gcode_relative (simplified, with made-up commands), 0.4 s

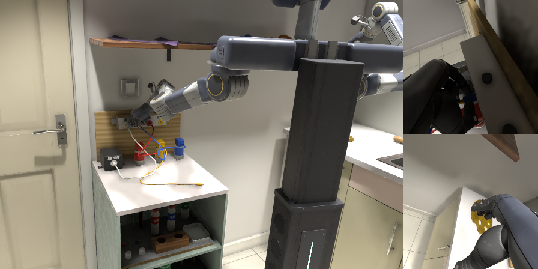R 369 -438 539, 0 0 -100, 100 0 0, 96, tips 15 -12 123, 21 106 124, 4 106 125, -13 107 122, -28 104 102. L 656 447 180, 35 3 -94, 30 -95 9, 0, tips 14 -37 105, 18 -57 108, 6 -45 62, -10 -43 56, -22 -42 51. Base. Camera -856 519 640, 92 -24 -31, -23 -97 6

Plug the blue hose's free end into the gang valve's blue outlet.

T1 G91 G1 X1.8 Y0.4 Z-0.4
T2 G91 G1 X-9.0 Y1.0 Z-2.2 A0.0 B0.0 C0.0 S2.4
T2 M100 (thumb) -5.2 19.6 9.6
T2 M100 (index) -4.4 -19.3 11.9
M100 (base) 0.2 0.1 -0.1
